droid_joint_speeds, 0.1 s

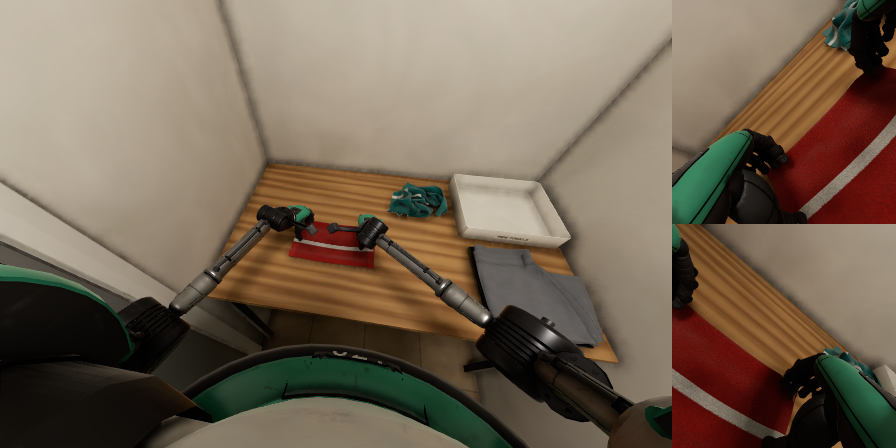R joints 31 11 -57 70 -3 -55 59, 540 -11 70, 5 1 -100, 100 1 5, 60, tips 15 9 124, 21 84 125, 4 84 125, -12 85 122, -28 87 110. L joints 15 23 -26 79 20 -44 9, 546 191 66, 5 0 -100, -97 22 -5, 60, tips 15 -9 125, 21 -84 126, 4 -84 126, -13 -85 121, -28 -87 110. Torso joints 456. Base. Head 9 52. Camera 104 11 709, 60 9 -80, 15 -99 0

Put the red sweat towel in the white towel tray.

[-0.01, -0.04, -0.01, -0.13, -0.04, 0.09, 0.03, 0.37, 0.000, 0.000, 0.000, 0.000, 0.000, 0.000, 0.000, 0.000, 0.000, 0.000, 0.000, 0.000, 0.000, 0.000, 0.000, 0.01, -0.01, 0.00, -0.04, 0.00, 0.03, -0.01, 0.37, 0.000, 0.000, 0.000, 0.000, 0.000, 0.000, 0.000, 0.000, 0.000, 0.000, 0.000, 0.000, 0.000, 0.000, 0.000, 0.000, 0.000, 0.000, 0.00, 0.00, 0.00]
